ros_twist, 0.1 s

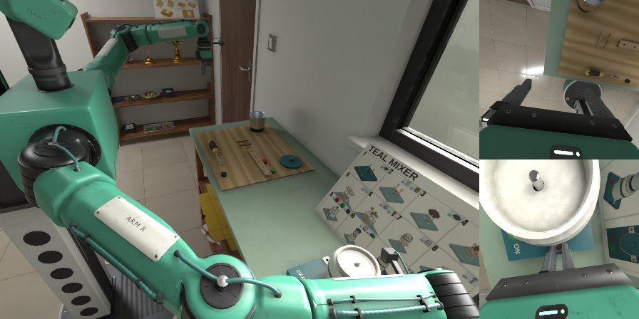R 665 -607 47, -1 30 -95, 100 0 -1, 12. L 553 458 313, 0 0 -100, 0 -100 0, 110. Base. Camera 275 -729 647, 30 76 -57, 94 -35 3

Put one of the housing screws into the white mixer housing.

right_twist: {linear: {x: 0.000, y: 0.001, z: 0.005}, angular: {x: 0.00, y: 0.00, z: 0.00}}
right_gripper: {position: 0.015}
left_twist: {linear: {x: 0.000, y: 0.000, z: 0.000}, angular: {x: 0.00, y: 0.00, z: 0.00}}
left_gripper: {position: 0.110}
cmd_vel: {linear: {x: 0.000, y: 0.000}, angular: {z: 0.00}}
